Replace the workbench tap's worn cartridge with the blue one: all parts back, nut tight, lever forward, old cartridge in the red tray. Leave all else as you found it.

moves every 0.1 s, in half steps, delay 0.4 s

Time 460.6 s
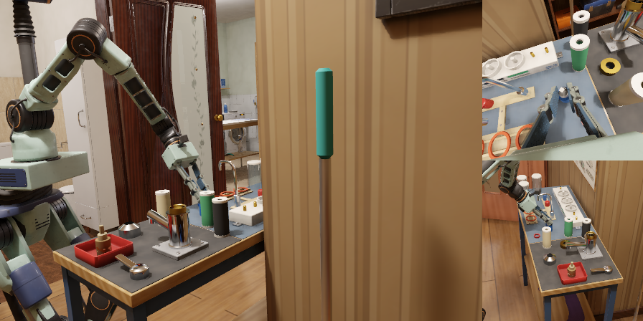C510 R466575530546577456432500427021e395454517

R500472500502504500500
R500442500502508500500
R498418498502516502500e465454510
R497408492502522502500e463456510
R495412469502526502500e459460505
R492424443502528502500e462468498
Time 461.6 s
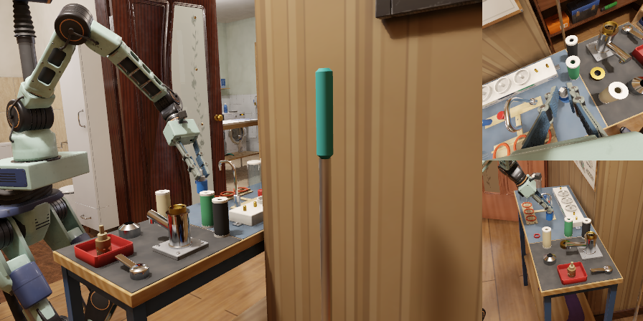C510 R465552525537579451419500441021e383441518

R487484400498522500500e487502476
R487486400498522500500e489504477
R487486402498524500500e493508477
R489484404496522500500e495512477
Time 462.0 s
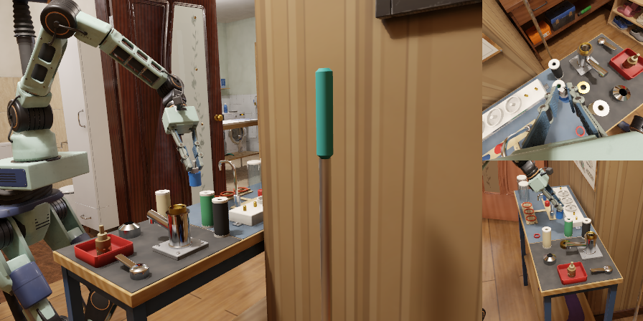C510 R464546508526580446410500456021e379440515

R489484402496522500500
R486490408496522500500
R491510433494520497500
R495526459494516497500
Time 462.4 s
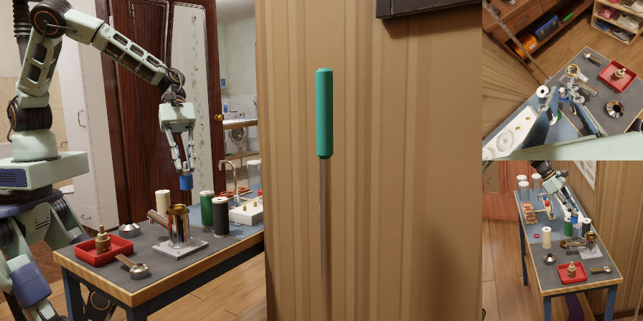C510 R461542483515579441403499475021e376442508

R498522480496510500500
hold
hold
hold
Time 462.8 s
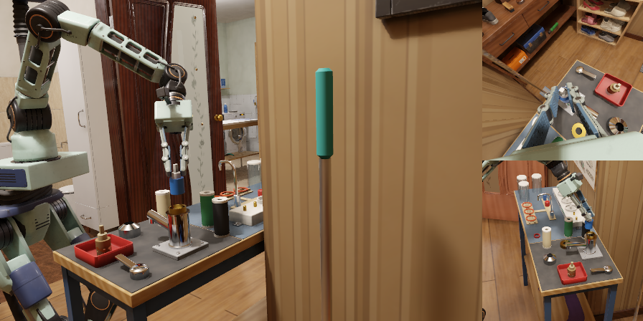C510 R459542466506577437400499490021e378446504

hold
hold
R502514502500502500500
R504528502500504500500
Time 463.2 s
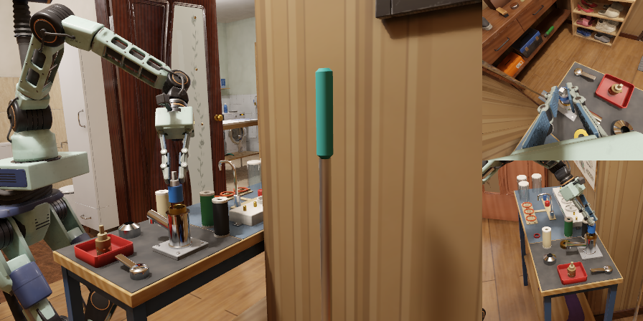C510 R459544464504577436400499493021e379447504

R502532500
R500528500
R500530502e509516489
R500530502
R500528500
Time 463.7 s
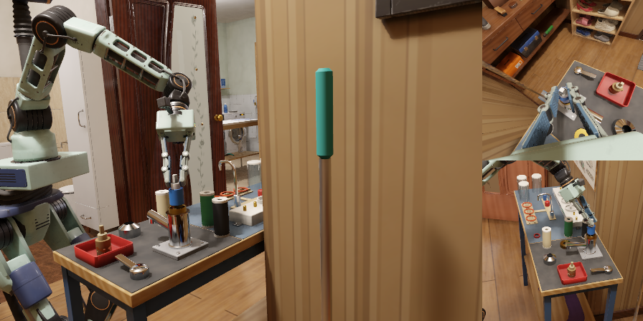C510 R459547465503577436400499495021e381449504

R502526500
R502516500
hold
R500500500502500500500
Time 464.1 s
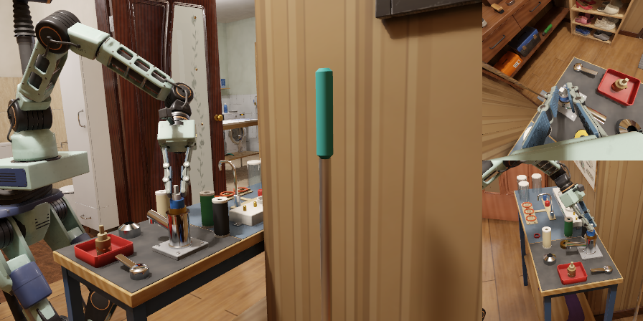C510 R459554465502577436400499495021e384453502

hold
hold
R500502502500500500513
hold
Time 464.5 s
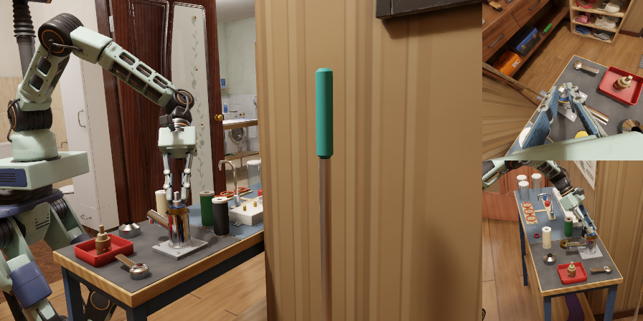C510 R459557465502577436400499495021e385454502

R500500500
hold
R500494500
R500474504502500498500
